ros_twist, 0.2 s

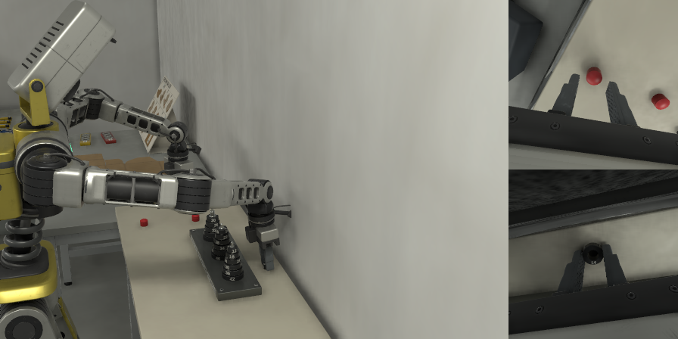R 579 -115 16, 12 0 -99, -1 -100 0, 27. L 455 377 44, 0 -1 -100, 31 -95 1, 39. Base. Camera 51 -1527 813, 31 89 -33, 94 -33 0

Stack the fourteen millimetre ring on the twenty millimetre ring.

right_twist: {linear: {x: -0.006, y: 0.014, z: 0.032}, angular: {x: 0.00, y: 0.00, z: 0.00}}
right_gripper: {position: 0.017}
left_twist: {linear: {x: 0.000, y: 0.000, z: 0.000}, angular: {x: 0.00, y: 0.00, z: 0.00}}
left_gripper: {position: 0.039}
cmd_vel: {linear: {x: 0.000, y: 0.000}, angular: {z: 0.00}}
